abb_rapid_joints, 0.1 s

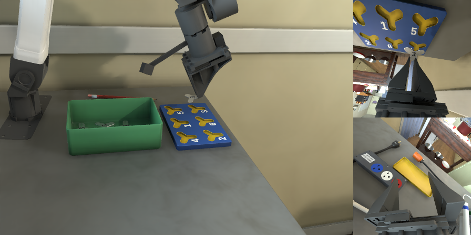R joints -62 -8 139 53 25 48, 288 -371 135, 78 45 -43, 62 -56 55, 75. L joints -2 13 105 36 91 4, 448 317 61, 43 4 -90, -11 99 -1, 11. Camera 302 -379 389, 13 86 -49, 99 -10 8
T_ROB_R: MoveAbsJ [-62.0,-7.9,139.1,52.8,25.5,48.2], vmax, fine, tool0;
T_ROB_R: g_MoveTo 75.0;
T_ROB_L: MoveAbsJ [-2.4,12.6,105.5,36.1,91.3,3.6], vmax, fine, tool0;
T_ROB_L: g_MoveTo 11.2;

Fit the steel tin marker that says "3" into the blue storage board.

T_ROB_L: MoveAbsJ [-3.4,15.6,104.7,33.6,90.9,2.7], vmax, fine, tool0;
T_ROB_L: g_MoveTo 7.7;
